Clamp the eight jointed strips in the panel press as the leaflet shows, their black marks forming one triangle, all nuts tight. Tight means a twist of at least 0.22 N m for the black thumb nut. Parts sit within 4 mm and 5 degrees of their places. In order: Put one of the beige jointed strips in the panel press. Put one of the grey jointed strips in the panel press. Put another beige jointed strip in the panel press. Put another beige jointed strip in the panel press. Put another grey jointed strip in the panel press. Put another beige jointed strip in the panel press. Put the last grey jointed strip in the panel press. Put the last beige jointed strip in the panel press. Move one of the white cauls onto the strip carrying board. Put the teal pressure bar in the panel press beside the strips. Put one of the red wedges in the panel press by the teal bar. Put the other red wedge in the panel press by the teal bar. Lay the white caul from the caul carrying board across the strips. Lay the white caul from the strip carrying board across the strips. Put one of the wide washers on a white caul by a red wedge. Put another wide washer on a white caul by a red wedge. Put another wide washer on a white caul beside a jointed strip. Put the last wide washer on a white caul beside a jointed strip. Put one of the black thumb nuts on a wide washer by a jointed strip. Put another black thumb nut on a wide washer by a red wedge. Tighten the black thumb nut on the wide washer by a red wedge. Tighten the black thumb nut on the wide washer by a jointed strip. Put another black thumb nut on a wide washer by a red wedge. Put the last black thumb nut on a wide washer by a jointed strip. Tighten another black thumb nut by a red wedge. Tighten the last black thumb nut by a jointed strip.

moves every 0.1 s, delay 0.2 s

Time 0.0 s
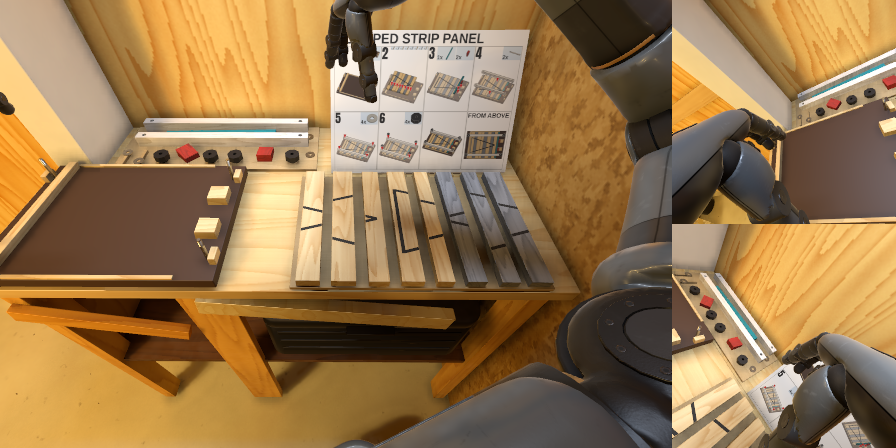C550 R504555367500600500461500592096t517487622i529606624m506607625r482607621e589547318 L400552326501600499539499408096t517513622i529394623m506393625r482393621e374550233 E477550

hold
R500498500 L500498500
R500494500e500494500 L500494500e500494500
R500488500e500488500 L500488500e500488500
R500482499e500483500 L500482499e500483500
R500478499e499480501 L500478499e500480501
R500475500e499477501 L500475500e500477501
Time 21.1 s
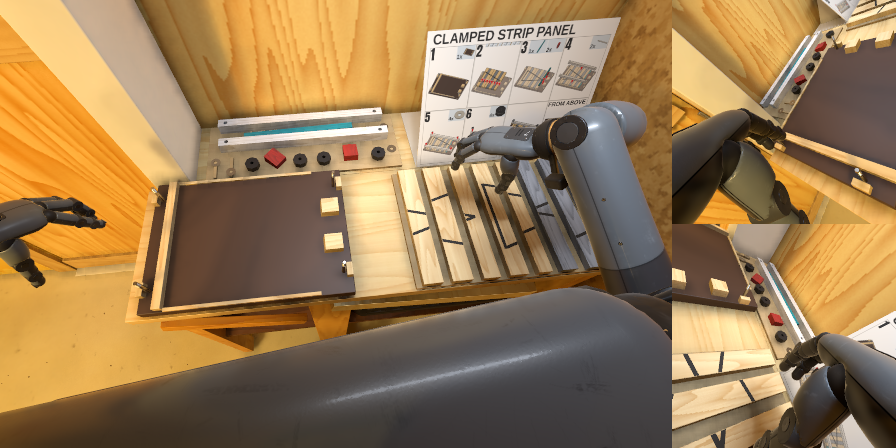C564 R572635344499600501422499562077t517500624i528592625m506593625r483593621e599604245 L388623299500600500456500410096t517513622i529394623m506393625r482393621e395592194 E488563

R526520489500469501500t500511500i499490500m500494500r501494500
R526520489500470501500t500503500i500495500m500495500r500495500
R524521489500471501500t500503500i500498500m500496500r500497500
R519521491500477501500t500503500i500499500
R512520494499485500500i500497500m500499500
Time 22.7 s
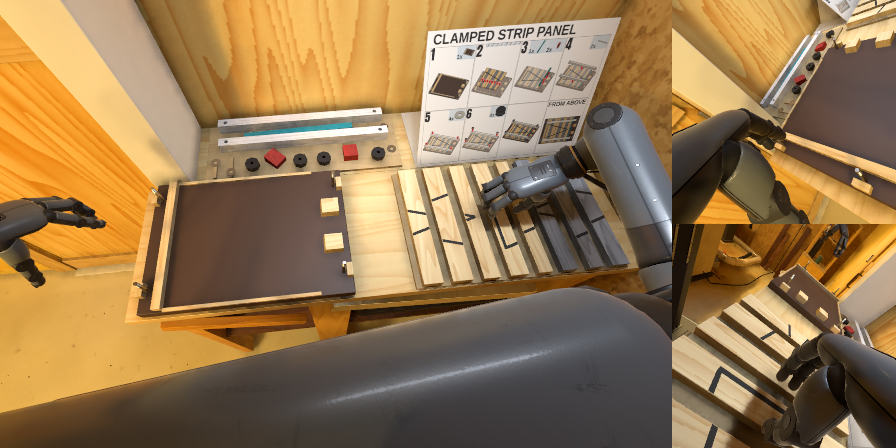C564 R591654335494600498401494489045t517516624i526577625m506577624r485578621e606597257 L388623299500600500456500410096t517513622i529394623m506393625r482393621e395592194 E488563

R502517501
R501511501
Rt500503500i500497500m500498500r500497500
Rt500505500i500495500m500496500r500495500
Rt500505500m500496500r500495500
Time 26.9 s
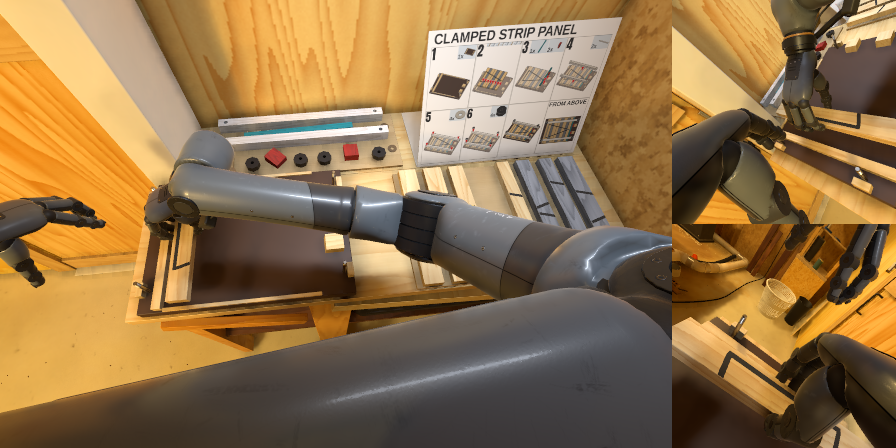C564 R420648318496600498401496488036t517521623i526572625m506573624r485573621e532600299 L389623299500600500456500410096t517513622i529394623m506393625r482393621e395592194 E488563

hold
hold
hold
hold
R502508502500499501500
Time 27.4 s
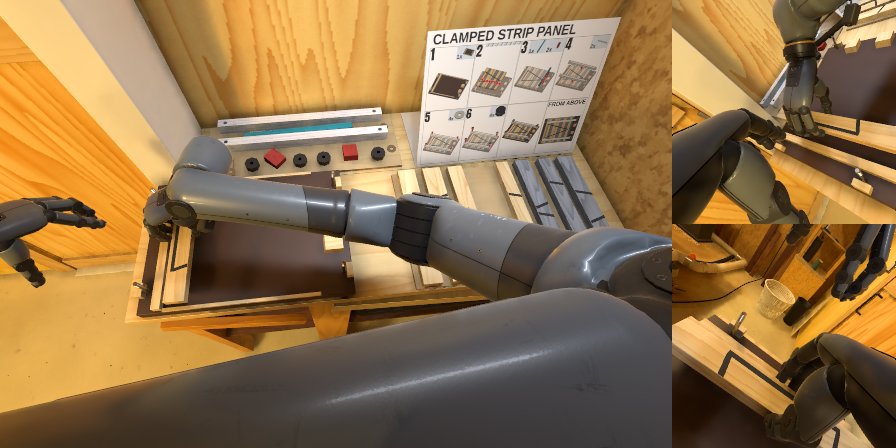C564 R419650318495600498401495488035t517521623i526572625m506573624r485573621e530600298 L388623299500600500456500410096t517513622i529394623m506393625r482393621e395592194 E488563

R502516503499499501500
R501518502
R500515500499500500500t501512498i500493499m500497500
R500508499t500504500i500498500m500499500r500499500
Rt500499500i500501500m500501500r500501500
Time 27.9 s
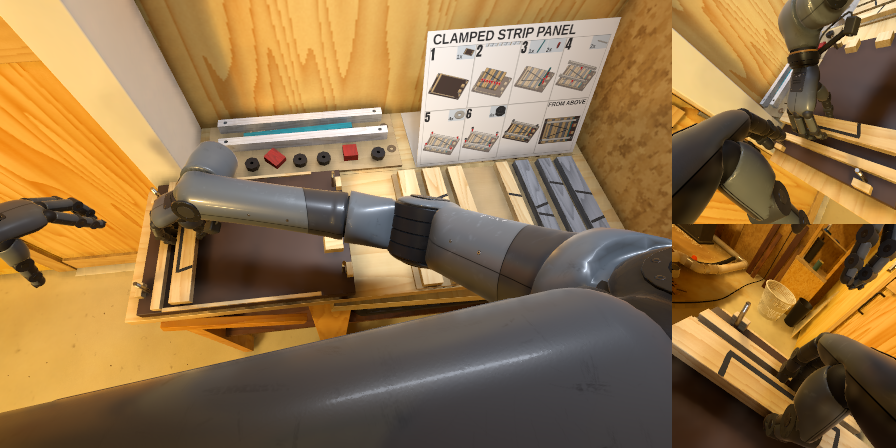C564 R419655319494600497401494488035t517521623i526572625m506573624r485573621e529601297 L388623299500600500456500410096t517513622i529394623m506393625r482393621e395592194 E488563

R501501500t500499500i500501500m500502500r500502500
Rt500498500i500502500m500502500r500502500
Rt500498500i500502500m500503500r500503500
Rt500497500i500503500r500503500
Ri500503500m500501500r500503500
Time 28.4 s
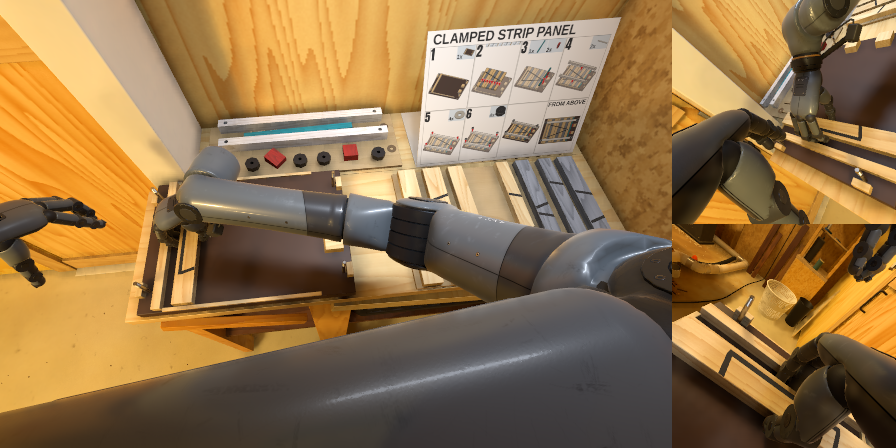C564 R419657319494600497401494488040t517519624i526574625m506575624r485574621e529601297 L388623299500600500456500410096t517513622i529394623m506393625r482393621e395592194 E488563

Rm500501500
hold
R500499500500500501500
R502498500499499507500
R504497500498499514500
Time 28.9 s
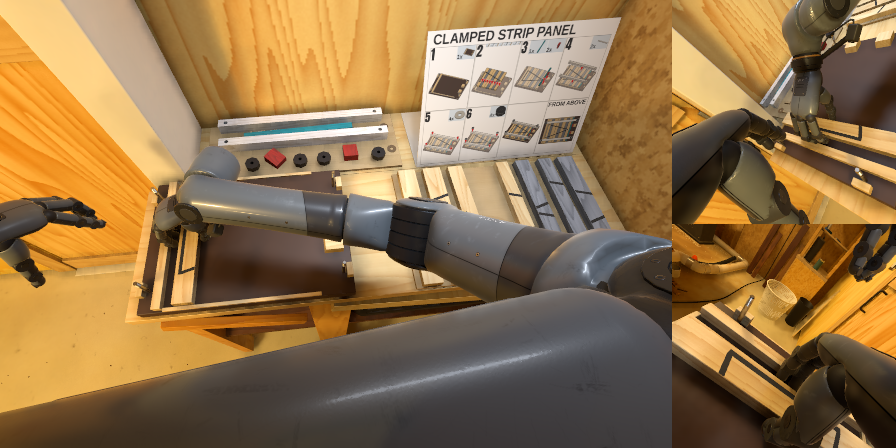C564 R419657319494600497401494488045t517516624i526578625m506577624r485578621e529601297 L388623299500600500456500410096t517513622i529394623m506393625r482393621e395592194 E488563

R505495501498500518500
R504494501498500520500
R496497499499500514500
R487499499499501507500
R483499498
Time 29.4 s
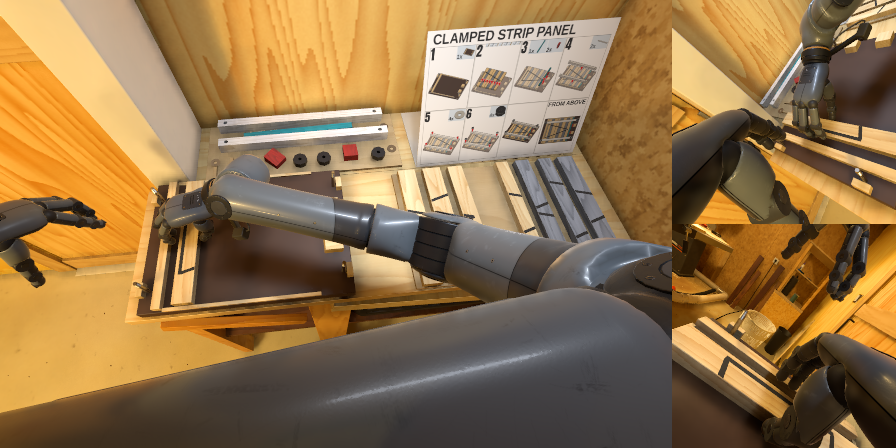C564 R420655319469595494406469487045t517516624i526578625m506577624r485578621e538606294 L388623299500600500456500410096t517513622i529394623m506393625r482393621e395592194 E488563

R486500498
R493500499
hold
Rt500501500
hold
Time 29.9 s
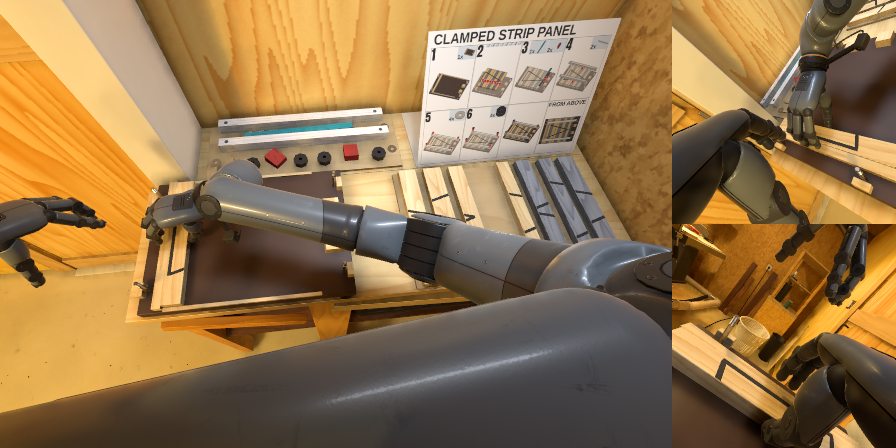C564 R414655319464593493408463488046t517515624i526578625m506577624r485578621e534605293 L389623299500600500456500410096t517513622i529394623m506393625r482393621e395592194 E488563

R499498499501500498500
R498488499502499489500
R501478500503501479500
R518478503502509478500
R538483505501517483500t500503500i500497500m500497500r500497500e527502508
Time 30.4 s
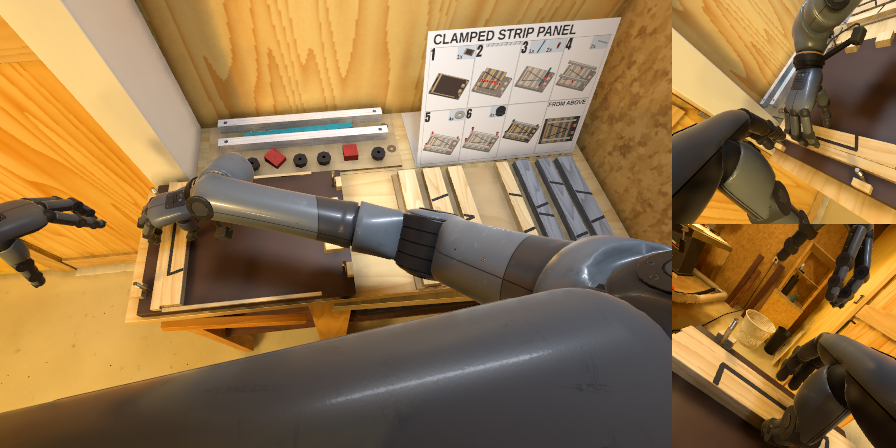C564 R414651318474596495404474487046t517516624i526578625m506577624r485578621e533604294 L388623299500600500456500410096t517513622i529394623m506393625r482393621e395592194 E488563

R556492506500523491500i500498500m500499500r500496500e551508505
R565498505499526497500t500508499i500495499m500498500e560519486
R568502505498527500500t500501500i500498500e558524468
R567503505498527500500t500506499i500496499m500498500
R567503505499527500500t500499500i500499500
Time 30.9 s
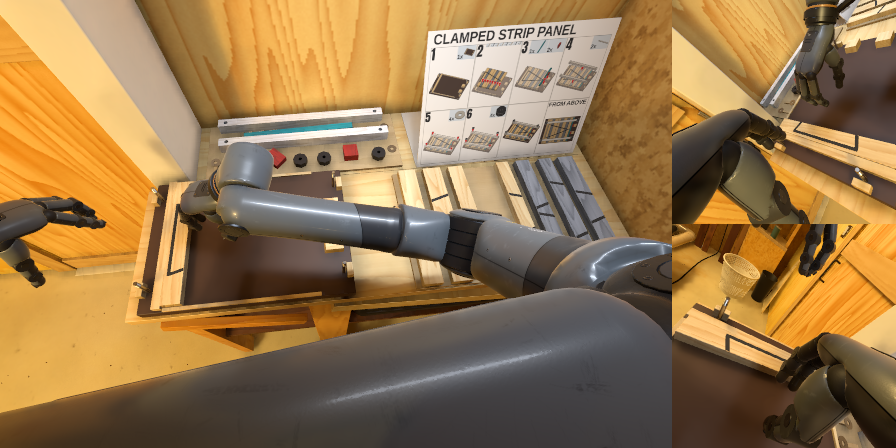C564 R440645321494600499403494525038t517521623i526574625m506576624r485574621e549606295 L388623299500600500456500410096t517513622i529394623m506393625r482393621e395592194 E488563

R567503506499527500500
R567503506499527500500i500501500
R568504506499527500500
R568504506499528500500
R567503506499528500500
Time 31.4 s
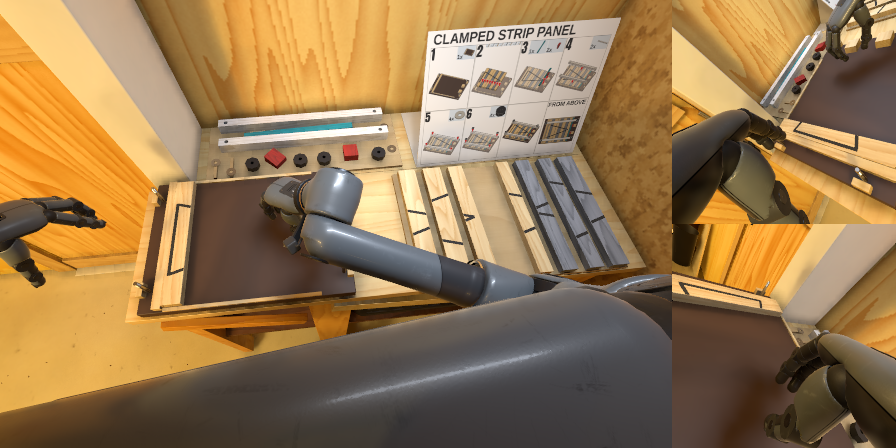C564 R476646325492600501428494569037t517521623i526573624m506574624r485574621e576614273 L388623299500600500456500410096t517513622i529394623m506393625r482393621e395592194 E488563

R567503506499527500500
R567504506500527500500
R567504506500527500500e517489460
R567503506500527500500e512489463
R567503507500528500500e507490465
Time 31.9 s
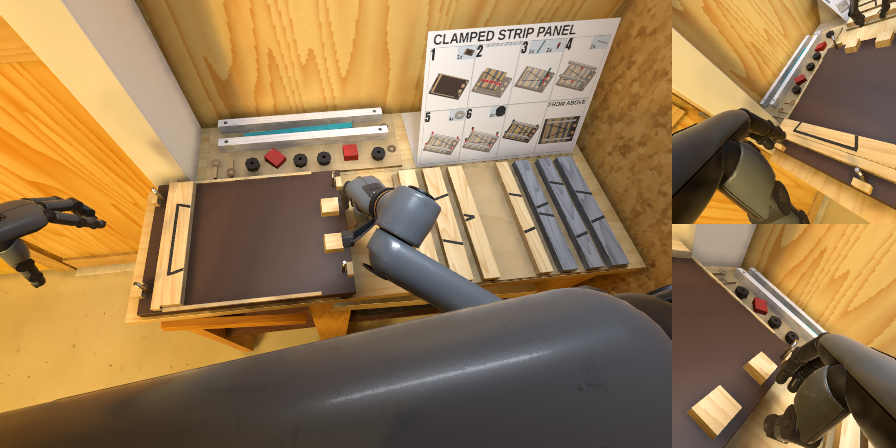C564 R508647329491600503468494594037t517520623i526573624m506574624r485574621e590611247 L388623299500600500456500410096t517513622i529394623m506393625r482393621e395592194 E488563

R568504507500528500500
R567503506499528500500
R567503506499528500500
R568503507500527500500e495498484
R568504507500527500500e495500489
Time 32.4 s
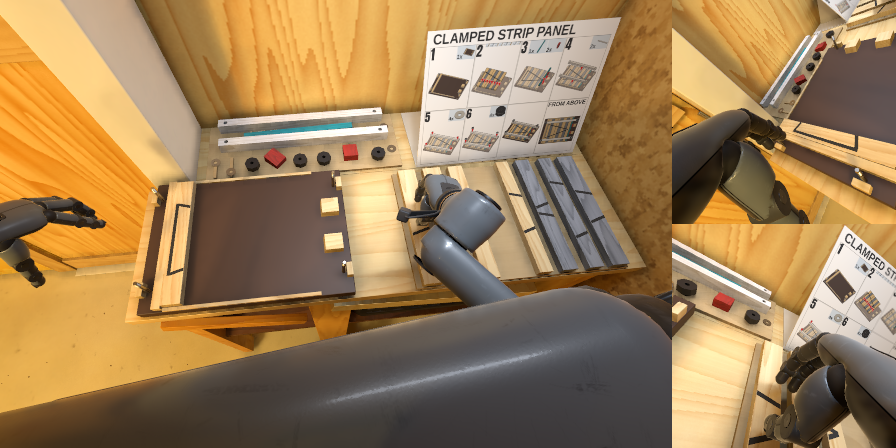C564 R548648333492599507525495597037t517520623i526573624m506574624r485574621e593606230 L388623299500600500456500410096t517513622i529394623m506393625r482393621e395592194 E488563

R568503507501528500500e493503495
R568503507501528500500e492505500
R567503506500528500500e492507506
R567503506501528500500e493508512
R567503507501528500500e495509517
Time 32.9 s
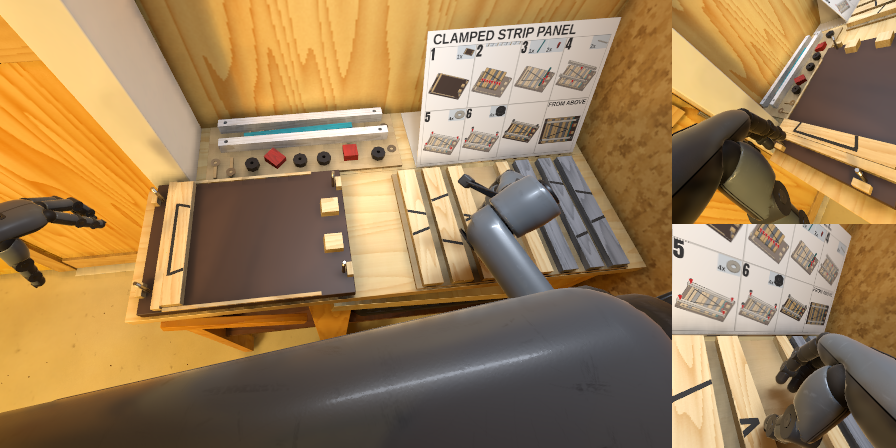C564 R584649337495599512569495572037t517520623i526573624m506574624r485574621e590606225 L388623299500600500456500410096t517513622i529394623m506393625r482393621e395592194 E488563

R567503507501528500500e498508523
R567503507501527500500e500507528
R564504507500526500500e501505531
R550508505500521500500e501503527
R534511503500514500500
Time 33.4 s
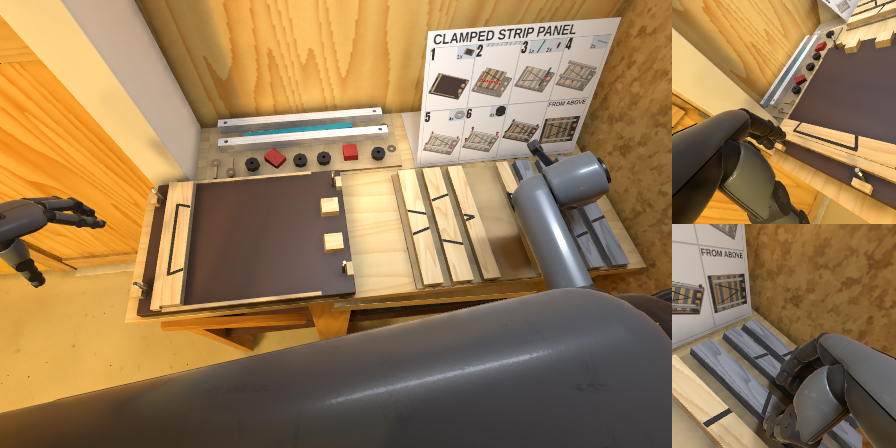C564 R620651341501599515596495528037t517520623i526573624m506574624r485574621e588610235 L388623299500600500456500410096t517513622i529394623m506393625r482393621e395592194 E488563

R517509501500507499500
R505503500
hold
hold
R501508500
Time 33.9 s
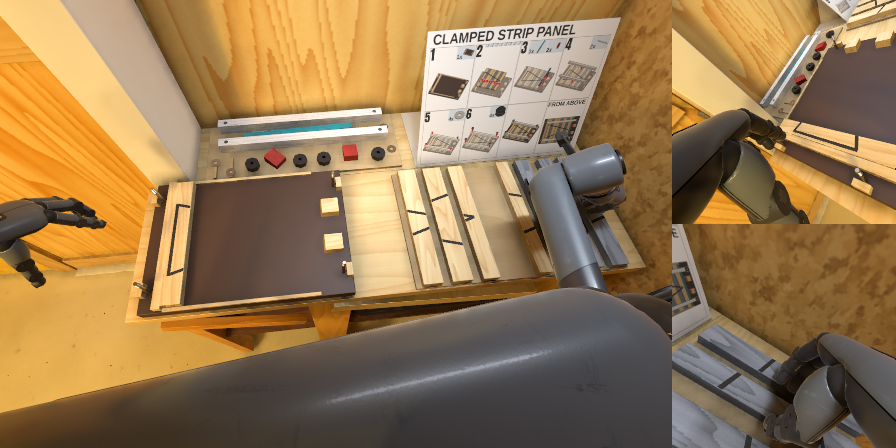C564 R632654343504599514599495511037t517520623i526573624m506574624r485574621e588611244 L388623299500600500456500410096t517513622i529394623m506393625r482393621e395592194 E488563

R501516500
R501519499501500500500
R501517499
R501510499
Rt500502500i500499500r500497500
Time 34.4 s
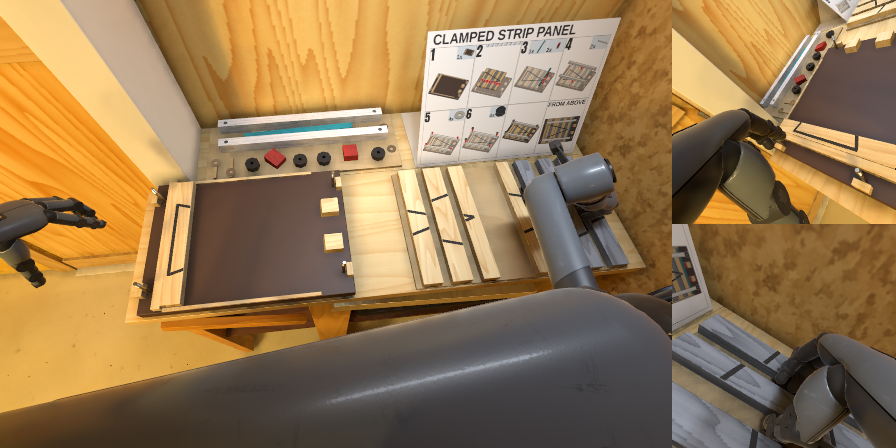C564 R633661342504599515599495511037t517520623i526573624m506574624r485574621e587612244 L388623299500600500456500410096t517513622i529394623m506393625r482393621e395592194 E488563

Rt500504500i500496500r500495500
Rt500504500r500495500
Rt500504500i500496500r500495500
Rt500499500i500496500r500497500
Rt500504500i500499500m500500501r500499500
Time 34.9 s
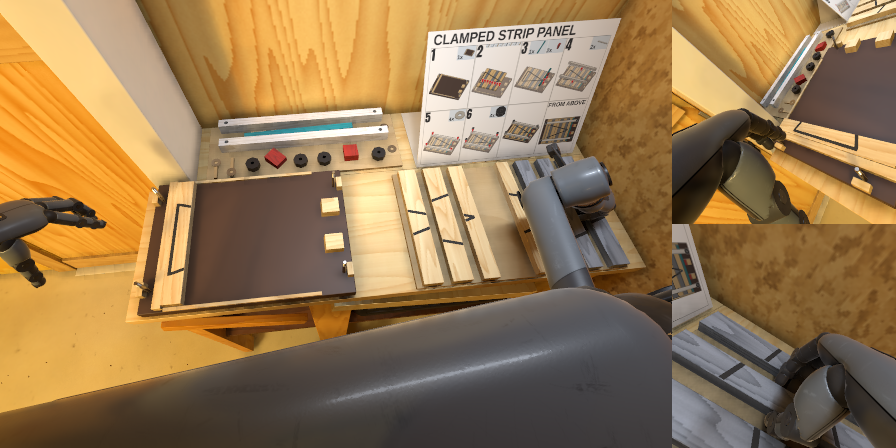C564 R633662343505599515599493511031t517523623i526570624m506572624r485570621e587612244 L389623299500600500456500410096t517513622i529394623m506393625r482393621e395592194 E488563

Rt501510498i500497499m500498500r500498499
Rt501516496i500494498m500497499r500497499
R500502500
R498491500t501514497i499491499m500496500r500497499
R492479499i499491498
R473480497e496502493
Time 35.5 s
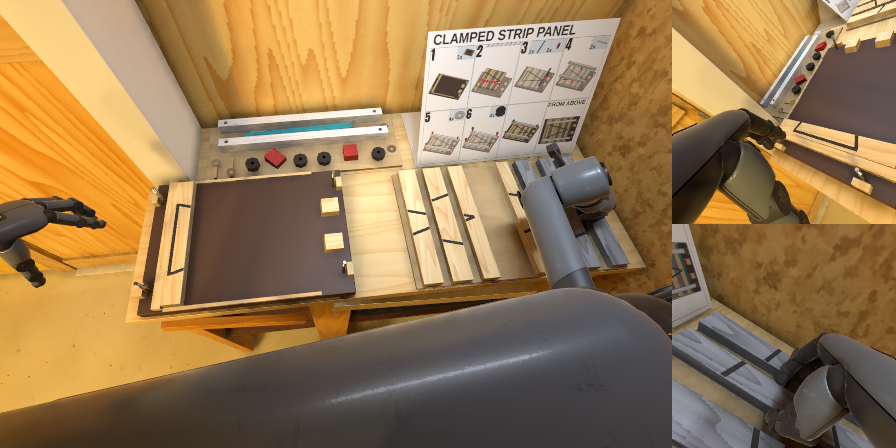C564 R633661342505599515599494511028t517526623i526570624m506571623r485569621e587612244 L388623299500600500456500410096t517513622i529394623m506393625r482393621e395592194 E488563

R453490494e488505491
R443497493e482508491
R440499494e479508493
R441500494e479508495
R446502495e480507497
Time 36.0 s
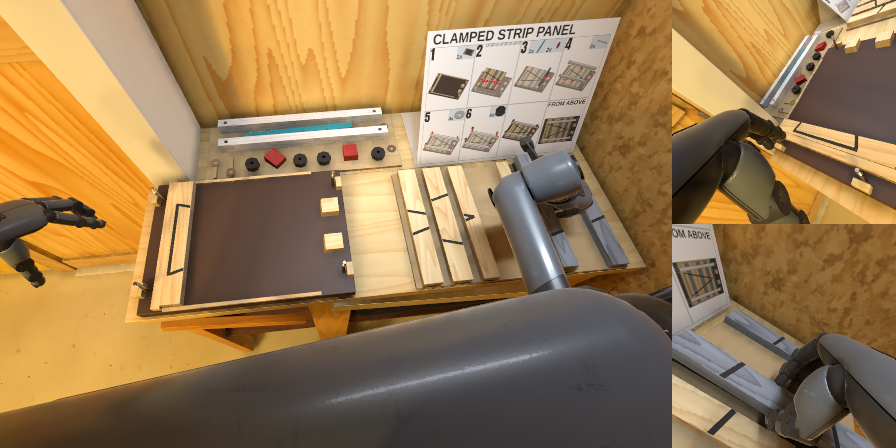C564 R612655340504599515599494510028t517525623i526569624m506569624r485569621e583614240 L388623299500600500456500410096t517513622i529394623m506393625r482393621e395592194 E488563

R461511496
R478518498
R490514499
hold
R500501500
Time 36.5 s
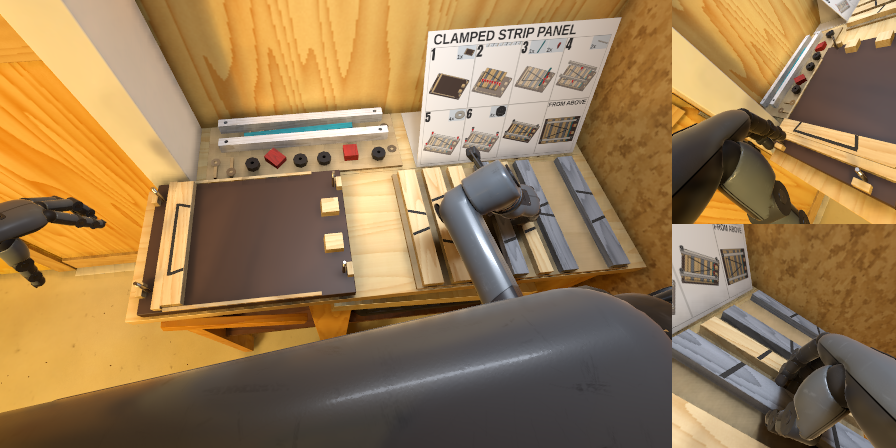C564 R591660338504599515599494510028t517525623i526569624m506569624r485569621e573617238 L388623299500600500456500410096t517513622i529394623m506393625r482393621e395592194 E488563

hold
Re504499500
Re518494502
Re531489504
R502499500e536486506
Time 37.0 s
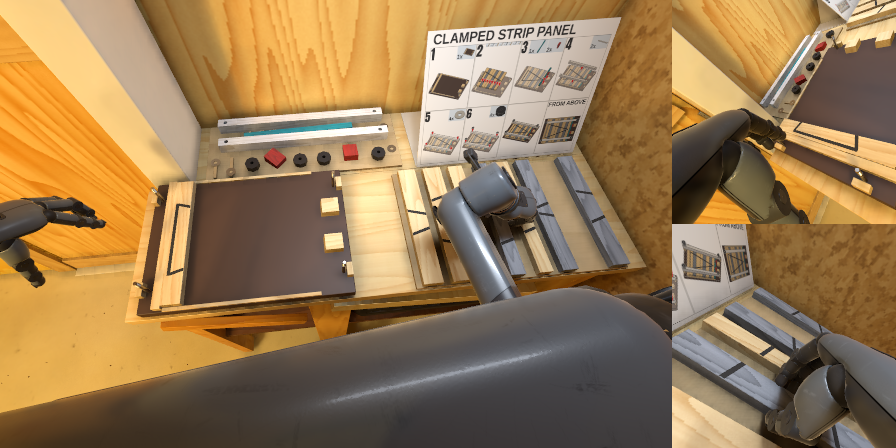C564 R591660338504599515599495510028t517525623i526569624m506569624r485569621e573617238 L388623299500600500456500410096t517513622i529394623m506393625r482393621e395592194 E488563

Re536484508
Re535481510
Re534480512
R499499501e532478514
R500499501e529477516
